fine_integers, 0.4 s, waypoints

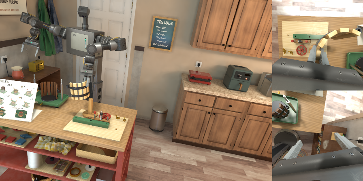R 447 -340 387, 33 -7 -94, 61 -75 27, 110. L 548 439 310, 32 13 -94, 12 -99 -9, 12. Base. Camera 1696 1368 908, -85 -37 -38, -44 89 13
44677,-33976,38674,27398,10164,4314,11000,54849,43934,30962,-29826,-1556,-4978,1221,0,0,0

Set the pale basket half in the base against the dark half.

44630,-33961,38659,27402,10167,4321,11000,57272,28349,31812,-29921,4561,-5175,0,1,0,-1
